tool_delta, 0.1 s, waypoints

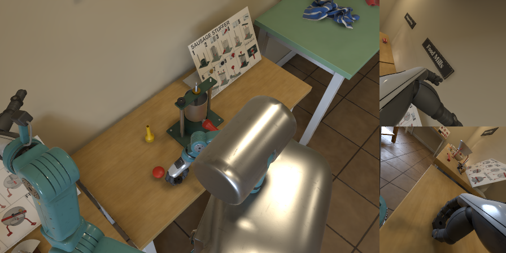R -47 1272 608, 0 100 0, -89 0 -46, 26, tips 15 24 124, 24 66 125, 6 65 125. L -374 487 386, -28 11 95, 94 -14 30, 96, tips 15 12 123, 21 -106 124, 4 -106 125. Base. Camera 2048, 0 82 57, 100 0 0

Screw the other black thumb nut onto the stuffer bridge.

R500500460500500500485t501510498i499494498m500496499 L499500500500500500500 B500500500
